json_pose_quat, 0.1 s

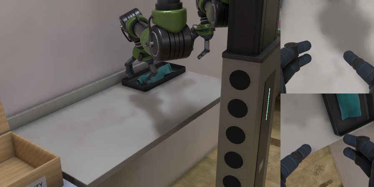R 264 -409 124, 40 2 -92, 86 -36 37, 50, tips 0 -34 145, 12 33 147, -12 33 146. L 323 -13 124, 34 -15 -93, -93 -18 -31, 50, tips 0 35 145, 12 -33 146, -12 -33 146. Base. Camera -427 1131 642, 50 -77 -40, -84 -53 -3
{"right": {"position": [0.264, -0.409, 0.124], "rotation": [0.110, 0.805, 0.556, 0.173], "gripper": 0.050, "thumb": [0.000, -0.034, 0.145], "index": [0.012, 0.033, 0.147], "middle": [-0.012, 0.033, 0.146]}, "left": {"position": [0.323, -0.013, 0.124], "rotation": [0.053, -0.746, 0.638, -0.183], "gripper": 0.050, "thumb": [0.000, 0.035, 0.145], "index": [0.012, -0.033, 0.146], "middle": [-0.012, -0.033, 0.146]}, "base": [0.000, 0.000, 0.000]}

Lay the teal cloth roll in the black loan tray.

{"done": true}
